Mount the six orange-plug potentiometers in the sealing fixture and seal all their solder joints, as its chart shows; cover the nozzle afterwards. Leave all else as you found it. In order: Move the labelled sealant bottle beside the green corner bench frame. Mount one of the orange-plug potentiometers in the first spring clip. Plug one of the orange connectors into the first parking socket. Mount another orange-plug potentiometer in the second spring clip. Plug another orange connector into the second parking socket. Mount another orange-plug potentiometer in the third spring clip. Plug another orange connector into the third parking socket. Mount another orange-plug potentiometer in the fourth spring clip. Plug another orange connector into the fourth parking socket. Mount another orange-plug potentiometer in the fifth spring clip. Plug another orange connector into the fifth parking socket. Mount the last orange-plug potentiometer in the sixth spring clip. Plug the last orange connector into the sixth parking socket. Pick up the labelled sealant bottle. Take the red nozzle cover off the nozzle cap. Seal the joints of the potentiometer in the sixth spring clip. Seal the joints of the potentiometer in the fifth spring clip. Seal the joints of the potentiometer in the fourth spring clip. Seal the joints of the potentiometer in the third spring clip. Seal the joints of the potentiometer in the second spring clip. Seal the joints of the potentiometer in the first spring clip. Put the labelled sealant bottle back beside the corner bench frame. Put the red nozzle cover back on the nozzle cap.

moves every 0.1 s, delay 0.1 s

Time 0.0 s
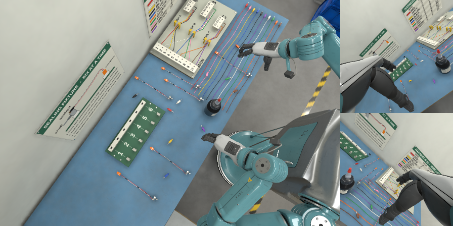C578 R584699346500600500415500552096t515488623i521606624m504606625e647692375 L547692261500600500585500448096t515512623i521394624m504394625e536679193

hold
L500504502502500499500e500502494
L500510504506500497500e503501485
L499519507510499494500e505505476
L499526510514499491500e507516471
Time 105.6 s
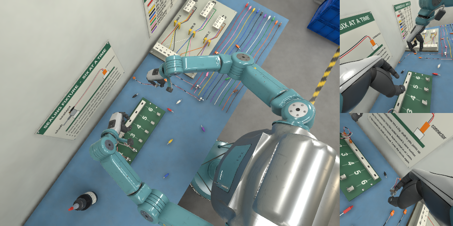C578 R485746338513597482405518525008t515530624i516564625m507544564e572707345 L456732287534594509528499404014t515474624i515433626m507456574e488707206

R493476494482494504500t500506498 L500502500
R497477486481493504500t500505499 L500502500
R501477478481493504500e500498501
R505477471482494504500e503502501 L500502500
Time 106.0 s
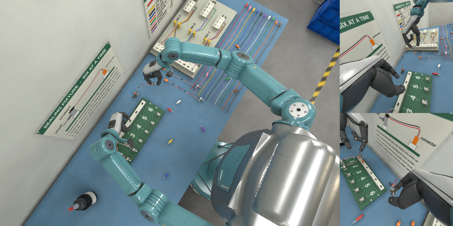C578 R482736333511590457402518511008t515530624i516564625m507544564e571705345 L456733287534594509528499404014t515474624i515433626m507456574e488708206

R506476468482494504500t500506498
R506477467481493504500t500508498i501493498m500501499 L500502500
R505477467481493504500t500509497i501491497
R505478467481494504500t501510497i501490497 L500502500
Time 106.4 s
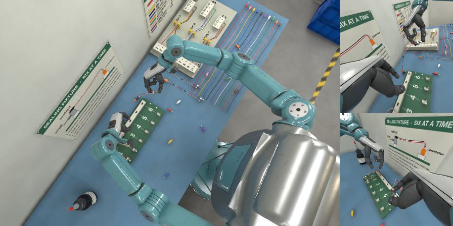C578 R485725319511576436401513498008t515531624i516563625m507545564e572708344 L456733287534594509528499404014t515474624i515433626m507456574e488708206

R505478467482494504500t501512497i501489497 L500502500
R505480470483494503500t501513496i502487496m500500499 L500502500
R504482474485494503500t501510497i502489497 L500502500
R503486479488495503500t501508498i502491497
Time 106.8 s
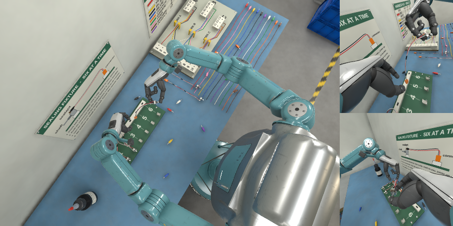C578 R487715306514559420401506487008t515531624i515563625m507545563e571713340 L456734287534594509528499404014t515474624i515433626m507456574e488708206

R502490485491497502500t501504499i501495498 L500501500
R502494490494498501500t500504499m500500501
R501496494i500495499
R500498498499500500500
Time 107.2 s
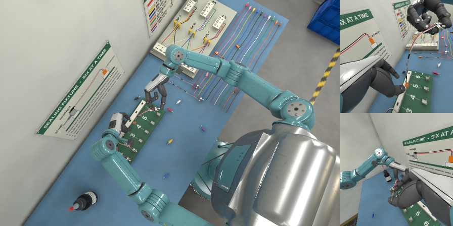C578 R488711300517550415402502482009t515530624i516564625m507545563e570715339 L455735287534594509528499404014t515474624i515433626m507456574e488708206

hold
hold
R500501500
hold
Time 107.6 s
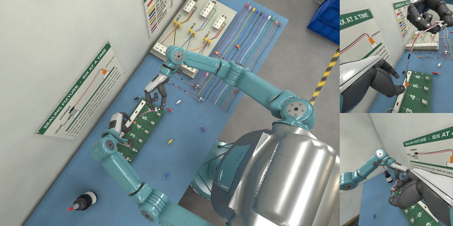C578 R488711299516549414402502482009t515531624i515564625m507545563e570715339 L456735287534594509528499404014t515474624i515433626m507456574e488708206

hold
hold
L503508502501499499500
L506516503502498499500
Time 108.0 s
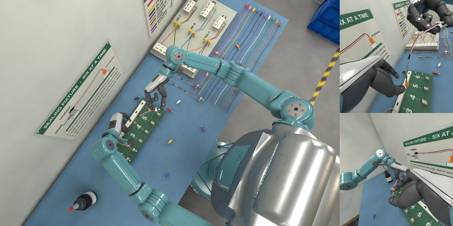C578 R488711299516549414402502482009t515531624i515564625m507545563e570715339 L456735287534594509528500404014t515474624i515433626m507456574e488709206

L509522502502498499500
L509522501
L508517498501499500500
L506509496
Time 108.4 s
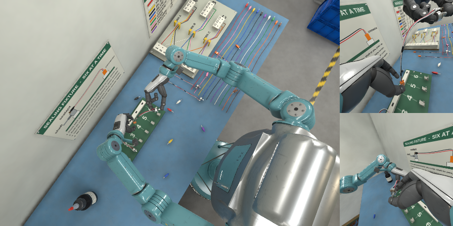C578 R488711299516549414402502482009t515531624i515564625m507545563e570715339 L459742288535593512530501405014t515474624i515433626m507456574e491714205

L503504495
L501501496
hold
L500500499
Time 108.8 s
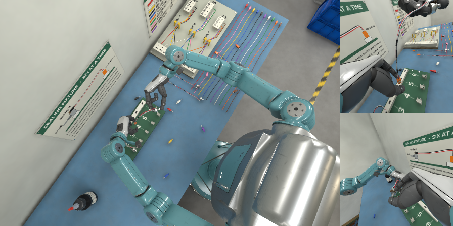C578 R488711299516549414402502482009t515531624i515564625m507545563e570715339 L460745287534593513531502405014t515474624i515433626m507456574e492717202

hold
hold
hold
L501501502499498501500t500496500i500505500
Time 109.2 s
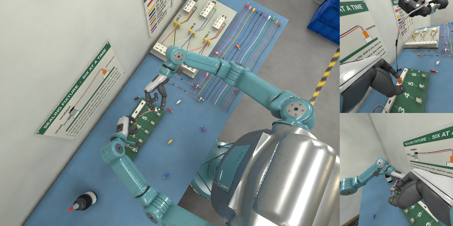C578 R488711299516549414402502482009t515531624i515564625m507545563e570715339 L460745286534593513531502405014t515474624i515433626m507456574e492718202

L501503503498497502500
L501503504t500496500i501506500
L500501504t500496500i501506500
L499500503i501506500
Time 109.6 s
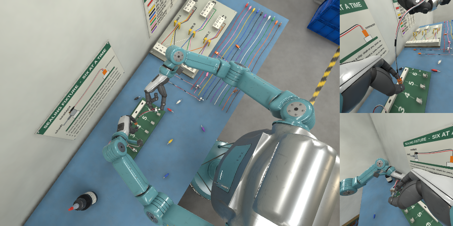C578 R488711299516549414402502482009t515531624i515564625m507545563e570715339 L461746288532594512533501406007t515469624i516439626m507456574e492718203

L499500502t499496500i500506500
Lt499496500i500506500
L500499501t500496500i501506499
Lt501499500i501504499
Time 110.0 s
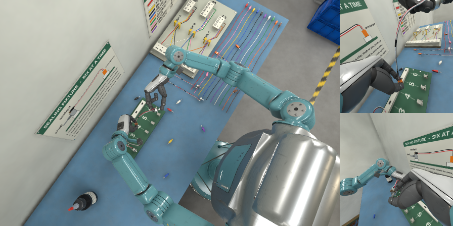C578 R488711299516549414402502482009t515531624i515564625m507545563e570715339 L460746288533594512533501406000t515466624i516445626m507456574e492717203

Lt501495498i501506497m500500499
Lt501491497i501508497m500500497
hold
Lm500500497
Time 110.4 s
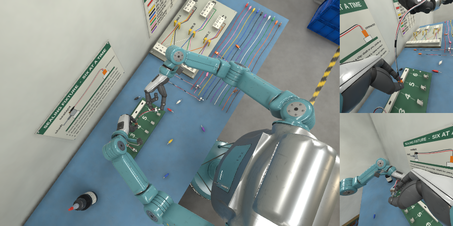C578 R488711299516549414402502482009t515531624i515564625m507545563e570715339 L460746288532594512533501406000t515465624i516447625m507456572e492717203

Lm500500497
Lm500500497
R498505497500502500500t500505499i501493498m500500501 L498501498500497500500t502488496i502512495m500500497
R494513493500506500500 L495502495501494499500t502485495i503515494m500500497
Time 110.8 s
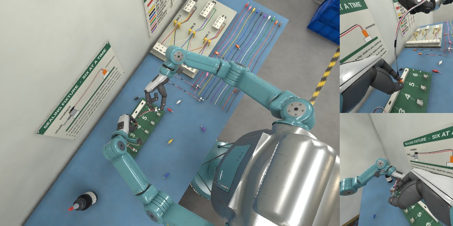C578 R488711299516549414402502482009t515531624i515564625m507545563e571715339 L460746288532594512533501406000t515465624i516447626m507456568e492718203

R489525486499511500500 L491503490502490498500m500500497
R484536480499516500500 L487505486503485497500m500500497
R482543476499518500500t500507499 L486506484503482497500
R481545475499519500500 L485506483503481497500m500499498
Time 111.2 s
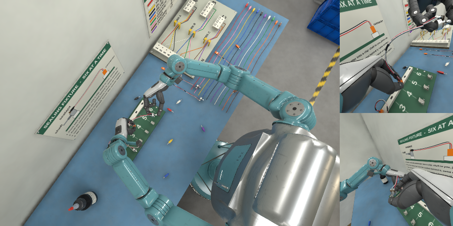C578 R483723293501548413400502500009t515530624i515563625m507545564e575725334 L456747284533592521549502413000t515465624i518447626m507456564e494722196

R480545475499520500500t500509498i501492498m500500499 L485505483503482497500
R480545475499521499500t501510497i502491497 L484506483503482497500
R480544474499521500500t502511497i502489497 L485506483503481497500
R480544474499520500500t502512496i502488496 L485506484504481498500t504485495
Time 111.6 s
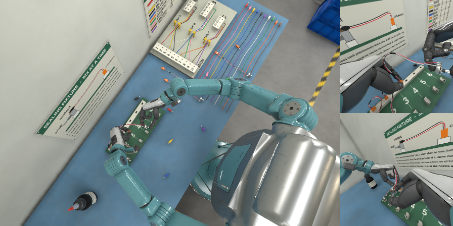C578 R474742282477547415404504528008t514531624i516563625m507545563e579736323 L450749278529590533571503429000t515465624i518447626m507455563e496728189

R481546475500519500500t502514496i502486496 L489507483503482498500e508511483
R482549477500518500500 L496510482503484498500
R487547483500514500500 L509515483502488498500
R494541491 L523518485501494499500
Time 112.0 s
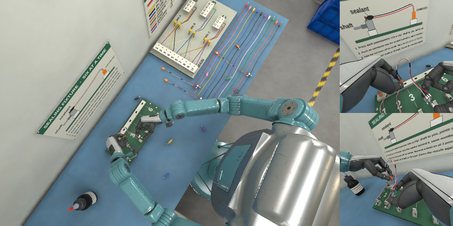C578 R465761272456546423414504551008t514531624i516563625m507545563e580744305 L446753271522587544586504449000t515464624i518447626m507455563e502733182

R498531498500503499500 L527517489
R500521500t501511497i501489497 L521512493
R500511500t502513496i502487496 L511507496
R500505500t502508498i501492498m500500499 L504503498
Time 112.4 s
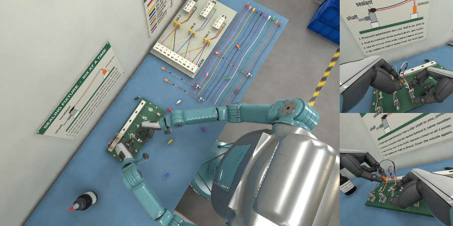C578 R464772271453546425416504555008t514531624i516563625m507545563e579744303 L455759267521587545588503452000t515464624i518447626m507455563e508738176

Rt501505499i500495499
Rm499500500
Rm500500501
Ri501494498
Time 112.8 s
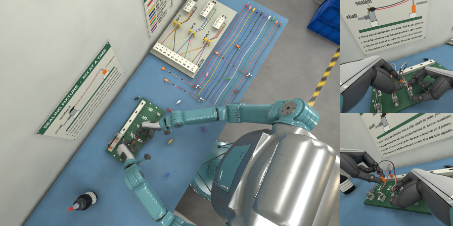C578 R464773271453547425417504555009t515530624i515564625m506545562e579744303 L456759266521587545588503452000t515464624i518447626m507455563e508739176

hold
Lt505485495
hold
hold
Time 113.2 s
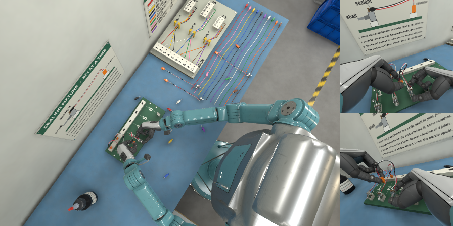C578 R464773271453547425417504555009t515530624i515563625m507545563e579744303 L456759266521587545588503452000t516464624i518447626m507455563e508738176

hold
hold
R502499499504501499500 L505502502495497503500
R503498499507503499500 L509504504491494505500
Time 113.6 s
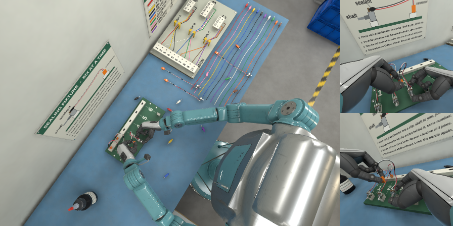C578 R464773271453547425417504555009t515530624i515563625m507545563e580745302 L456759266521587544588503452000t517464624i518447626m507455563e509739176

R502498500505503499500 L512505506493496504500
R501500500 L511507506
hold
L502502501
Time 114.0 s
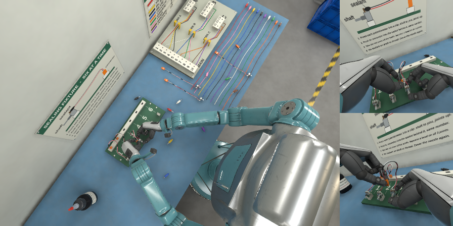C578 R465773271452552430418502558009t515530624i515563625m507545563e581746298 L460762268515591538590503456000t517464624i518447626m507455563e511740179

hold
hold
hold
L502502502
R501501500 L504503503
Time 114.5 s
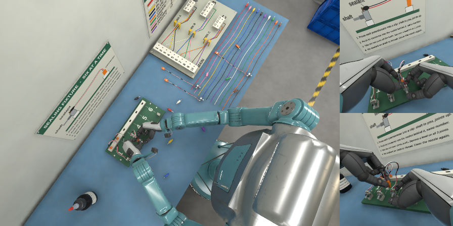C578 R465773271452552430418502558009t515530624i515563625m507545563e581746298 L461762269515591538590504456000t517464624i518447626m507455563e511741179

R502502500 L504504503
R502502499 L503504503
R502502499 L502504502
R502502499 L501504500
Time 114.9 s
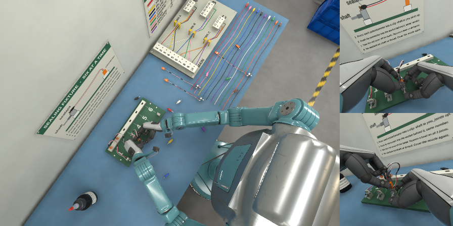C578 R466773271451552430418502558008t515531624i515564625m507545563e581746298 L462764270515591538590503456000t517464624i518447626m507455563e512741180

R501503499t501506498i501493498 L501504500
Rt501507498i501491498 L500504500
Rt501508498i502489497 L500503500
Rt501509498i502487497
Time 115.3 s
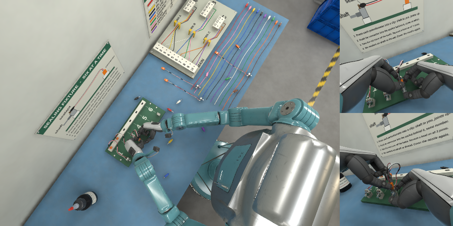C578 R466774271451552430418502558008t515532624i515564625m507545563e581746298 L462766270515591538590503456000t517464624i518447626m507455563e513741179

Rt501511497i502486496
Rt501512496i502484495m500500499
hold
Rt500506498i501492498
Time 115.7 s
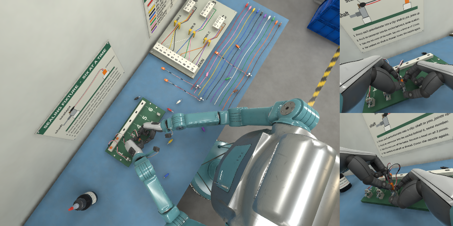C578 R466774271451552430418502558007t515532624i515564625m507545562e581746298 L462766270515591538590503456000t517464624i518447626m507455563e513742179

Rt500499500i501500500m500500501 L500502500
Ri500501500m500500501 L500503500
Rt500498500i500501500 L501503500
Rt500498500i500501500 L501504500
R500500500t500497500i500502500 L500504500
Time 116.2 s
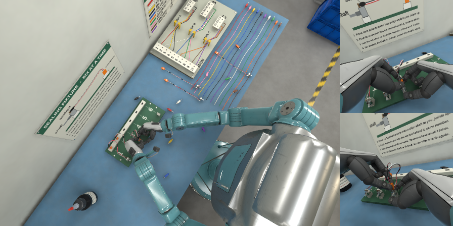C578 R466774271452552430418502558010t515530624i515567626m507545563e582746298 L462766270515591538590504456000t518465624i518447626m507455563e513742179

Rt500497500i500503499 L500503500
hold
Ri501502500
hold
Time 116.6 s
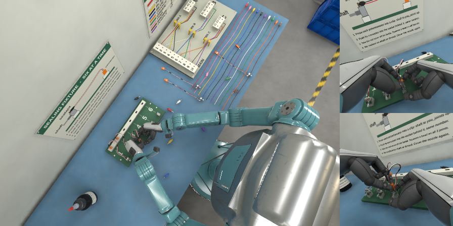C578 R466774271452552429418502558014t515528624i515569625m507545563e582746298 L462767270515591538590504456000t518464624i518447626m507455563e513742179

hold
L500503500
L500504500
L500505500
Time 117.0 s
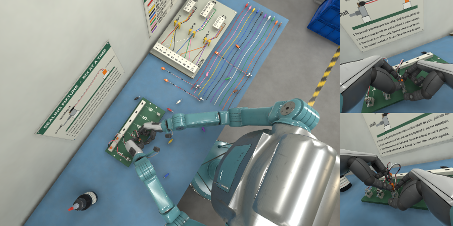C578 R466774271452552430418502558015t515527624i516570625m507545563e582746298 L462767270515591538590504456000t518464624i518447626m507455563e513742179

hold
hold
Rt501498500m500499503 L499496499
Rt501497500i500501500m500499506 L495488497
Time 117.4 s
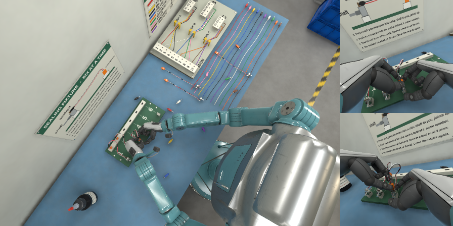C578 R466774271452552430418502558015t515527624i516570625m507545563e582746298 L462767270515591538590504456000t518464624i518447626m507455563e513742179

Rt500497501m499500506 L484481494
R501499501m499500506 L474480492
R502498503i500502501m500500502 L466486500
R503497507m500500502 L465494512
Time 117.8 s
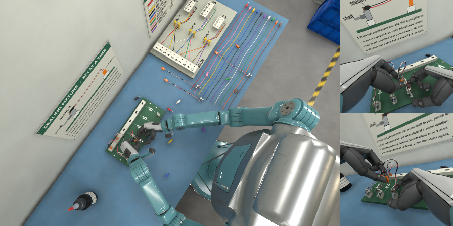C578 R466774271452552430418502558018t515524625i515571625m506544571e582746298 L454760267515591538590503456000t518464624i518447626m507455563e506737180

R505494509m500500502 L470503524t501485495
R507491510i500499500 L476511529500499501500
R507489509i500498500m500500502 L482517530
R505486507i500498499 L487519527500500501500t499486495i501516493
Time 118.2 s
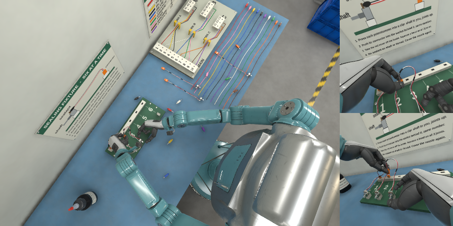C578 R468771275451552430418502558019t515524625i515572626m506544573e585747301 L442762277515591538590503456000t517464624i518447626m507455563e501732193

R503487504 L493518518
R501491502 L498515508
R500495500 L501509502
hold
